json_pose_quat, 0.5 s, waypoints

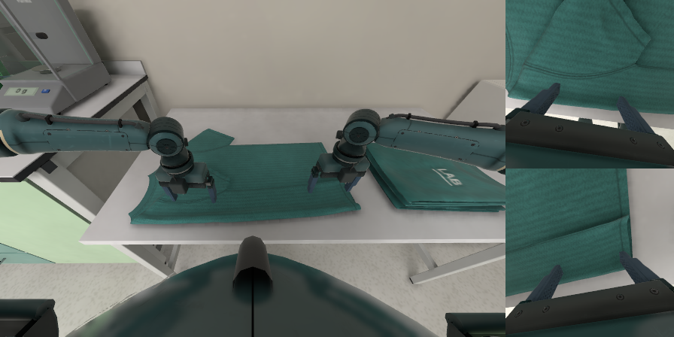R 424 -230 59, 1 0 -100, 5 -100 0, 105. L 390 169 59, 0 -1 -100, -5 -100 1, 105. Base. Head 0 46. Camera 110 0 464, 70 0 -72, 0 -100 0
{"right": {"position": [0.424, -0.230, 0.059], "rotation": [0.000, 1.000, 0.023, 0.004], "gripper": 0.105}, "left": {"position": [0.390, 0.169, 0.059], "rotation": [0.003, 1.000, -0.027, 0.002], "gripper": 0.105}, "base": [0.000, 0.000, 0.000], "head": [0.000, 0.799]}

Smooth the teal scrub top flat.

{"right": {"position": [0.416, -0.228, 0.024], "rotation": [0.000, 0.999, 0.032, 0.003]}, "left": {"position": [0.376, 0.170, 0.025], "rotation": [0.003, 1.000, 0.000, -0.001]}}
